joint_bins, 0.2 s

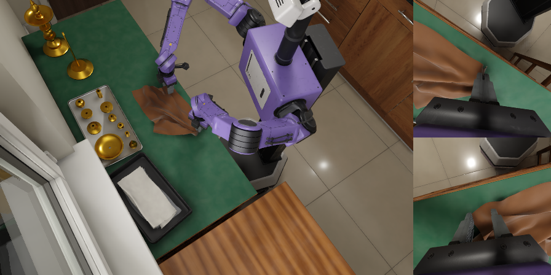R joints 119 50 42 116 78 70 -155, 442 -224 16, 0 1 -100, -21 98 1, 40. L joints 124 12 49 118 -54 -57 138, 363 29 31, 0 0 -100, -60 80 0, 3. Torso joints 693. Base. Camera 605 613 1335, -18 -37 -91, -95 30 7

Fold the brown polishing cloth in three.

130 127 128 129 127 130 130 111 128 128 128 129 128 128 128 0 128 128 128 128
